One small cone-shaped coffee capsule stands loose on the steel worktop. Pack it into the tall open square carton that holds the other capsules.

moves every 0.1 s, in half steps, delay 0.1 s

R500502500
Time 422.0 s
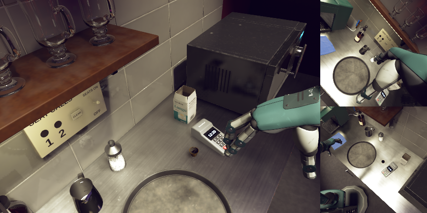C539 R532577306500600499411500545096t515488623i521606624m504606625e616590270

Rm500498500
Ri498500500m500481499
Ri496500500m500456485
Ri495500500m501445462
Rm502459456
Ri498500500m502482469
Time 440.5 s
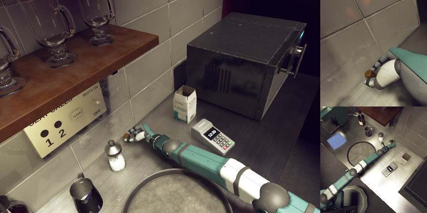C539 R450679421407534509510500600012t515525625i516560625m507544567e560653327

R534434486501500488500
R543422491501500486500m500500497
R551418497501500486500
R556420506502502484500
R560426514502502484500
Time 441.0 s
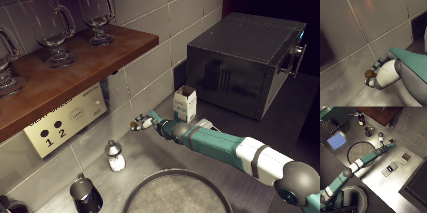C539 R462659419411544510510497599011t515526625i516561626m507544563e566625323

R566432526501504483500
R567440535500506484500
R569448544500506484500
R570454550501506486500
R573460552501508486500
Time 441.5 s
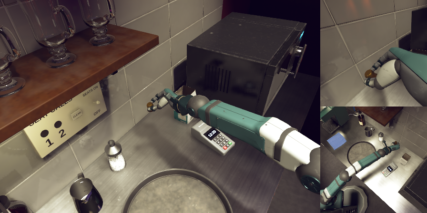C539 R480643428419556514514494599011t515526625i516561626m507544563e575613323

R576464555500508487500
R578468556500508487500
R578474556499508489500
R579482552499510492500
R579490549499510492500
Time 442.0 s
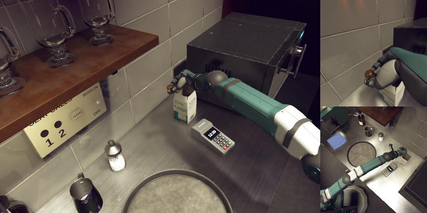C539 R501634443427565520520493598011t515526625i516561626m507544563e581615329

R569498541499508494500
R558506533501508496500
R544508522
R530506513500504500500
R515506507
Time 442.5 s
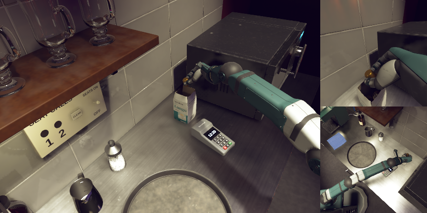C539 R516634452431568524526492596011t515526625i516561626m507544563e587616333

hold
R502502501
R502502501500500500500
hold
R500504500
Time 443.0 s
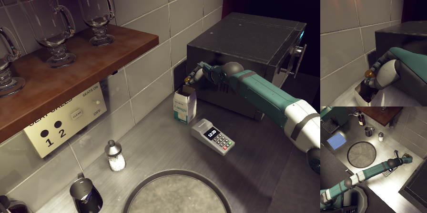C539 R518634453431568525527492596011t515526625i516561626m507544563e588616333

R500514500
R499528502
R499534502
R499534502
R500528500
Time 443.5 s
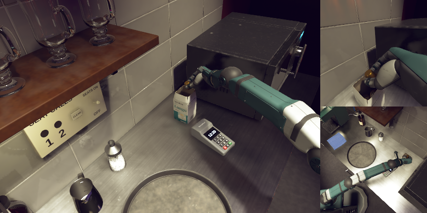C539 R518640453431568525527493596011t515526625i516561626m507544563e588616333

R500522500
hold
hold
hold
Rt501506499i501494499
Rt500501500i500499500
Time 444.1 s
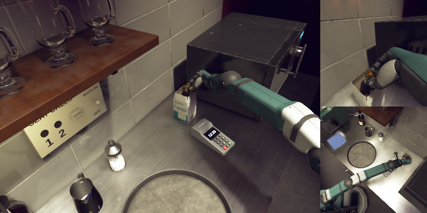C539 R518643453431568525527493596011t515526625i516561626m507544563e588616333

R502500501t500498500i500502500
R500498500t500496500i500504500
R500498500t500490500i500513499m500500502
R500496500t500479499i499524499m500497504
R501484498t500479499i499525499m500498507
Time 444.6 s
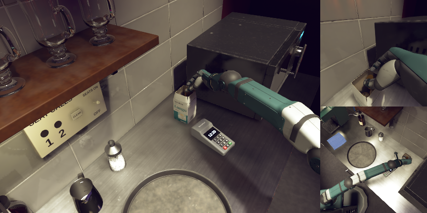C539 R518642453431568525527493596019t515521625i516567626m507544563e588616333

R502470497t500488499i500516499m500499507
R508452493t500496500i500506500m500501506
R512438491i500501500m500502504
R521428483500502500500
R529426477
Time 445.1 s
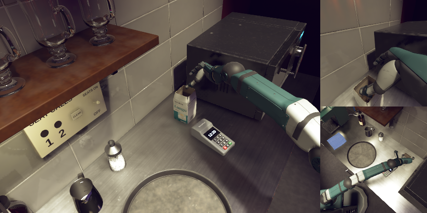C539 R519632452431568525528492596049t515503624i515591626m507543573e588615332

R532436472500502500500
R531450473
R526466480500502500500
R520478485
R510490490
